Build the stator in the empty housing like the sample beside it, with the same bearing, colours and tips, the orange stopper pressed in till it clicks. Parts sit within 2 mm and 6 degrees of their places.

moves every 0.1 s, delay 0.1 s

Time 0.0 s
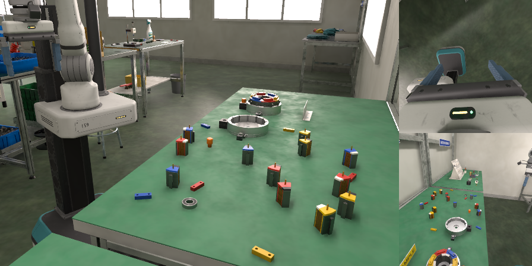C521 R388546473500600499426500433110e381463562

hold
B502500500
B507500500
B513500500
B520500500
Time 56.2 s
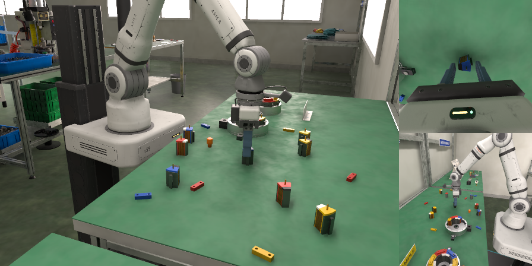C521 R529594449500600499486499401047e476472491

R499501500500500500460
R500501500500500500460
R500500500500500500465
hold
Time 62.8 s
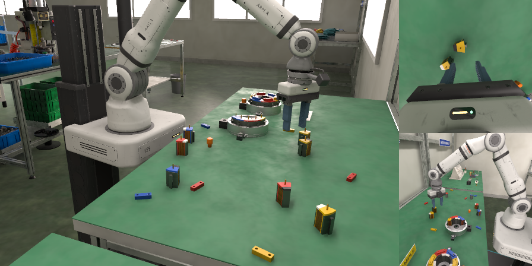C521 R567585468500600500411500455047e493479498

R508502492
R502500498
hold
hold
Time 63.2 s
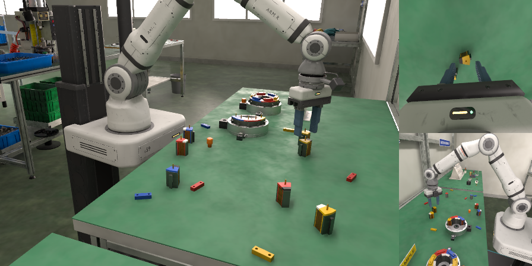C521 R571586463501600500411501454047e497483495

R500504500
R500508500
R500514500
R500516500
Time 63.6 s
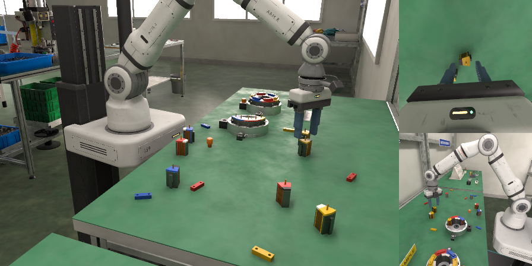C521 R571589463501600500411501454047e498484495

R499515500
R500512500
R500508500
R500504500500500500460
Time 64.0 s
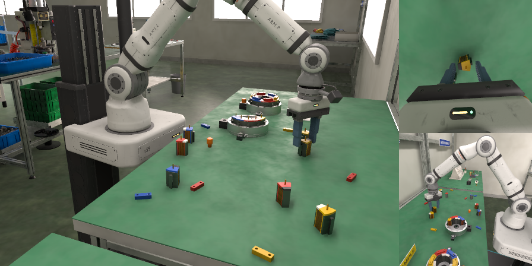C521 R571594463501600500411501454047e499485494

R500501500500500500460
R499500500500500500460
R500500500500500500462
hold
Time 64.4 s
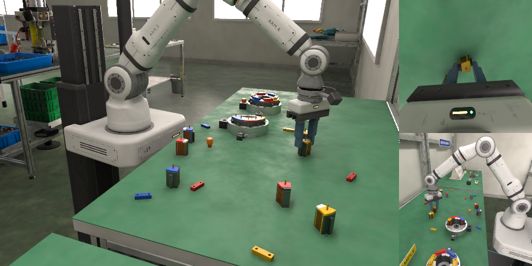C521 R571595463501600500411501454033e500486494

hold
R500499501
R499495502
R496489505500501500500
R488475514500505500500
R479462524500509500500
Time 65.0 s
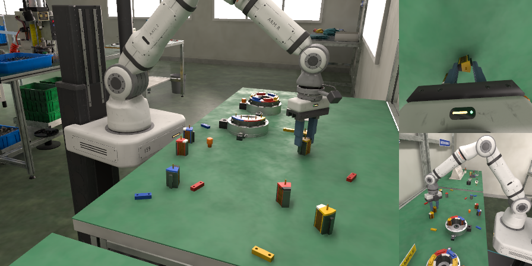C521 R570592464501600500411501455033e497483496

R469456537500513500500
R461460545500515500500
R457474551500517501500
R455486552500518501500
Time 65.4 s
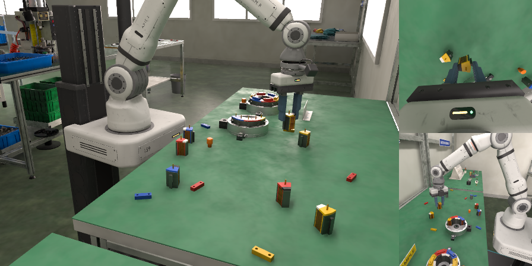C521 R558576480501600500404501472033e479470507

R455496552501518501500
R456498552501518500500
R457499550501518500500
R460500546500516500500
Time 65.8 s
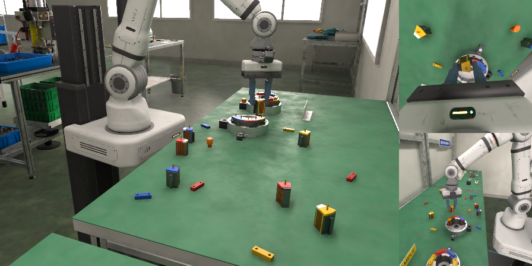C521 R542574499501600500400501494033e466465514

R469505536500513501500
R479511525501509501500
R490520513
R496525505
